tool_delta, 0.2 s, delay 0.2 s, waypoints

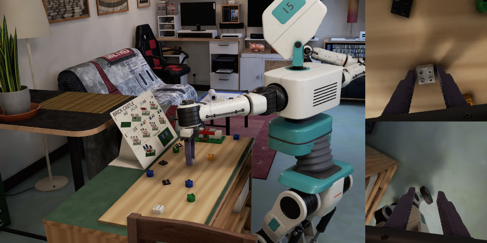R 620 609 2039, 0 100 0, 100 0 1, 44. L 2 771 1659, 0 100 0, 30 0 95, 44. Base. Camera 803, -1 33 94, 100 4 0

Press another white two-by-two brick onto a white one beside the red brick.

R500500499501500499500 L500500498500500500456 B500500500
